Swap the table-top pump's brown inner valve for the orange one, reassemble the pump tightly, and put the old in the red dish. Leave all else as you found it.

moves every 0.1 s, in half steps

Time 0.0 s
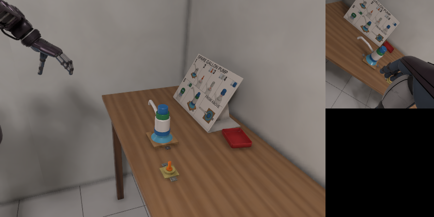C527 R409578457500600500597500525081t513490603i518589604m503590605r489590602l476588586e396518385

hold
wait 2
R500502502e501490504
Re501482506
Re504476507
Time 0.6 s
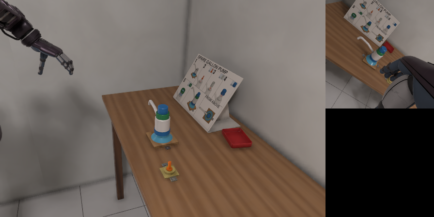C527 R409578457500600500597500525081t513490603i518589604m503590605r489590602l476588586e396517385

R498502500e504476509
Re502472510
Re503466512
Re503464516
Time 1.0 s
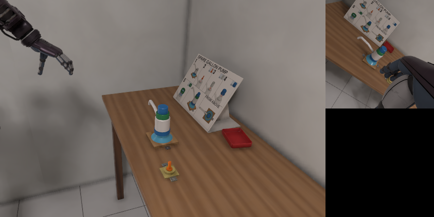C527 R409578457500600500597500525081t513490603i518589604m503590605r489590602l476588586e397511387

Re502460518
Re502460520
Re503460522
Re503460524
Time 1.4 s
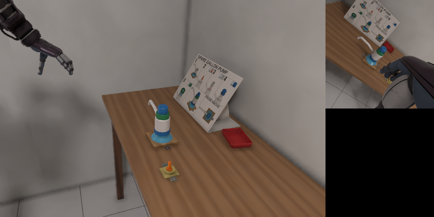C527 R409578457500600500597500525081t513490603i518589604m503590605r489590602l476588586e398504391

Re501460524
Re499462525
Re500464527
Re500464527
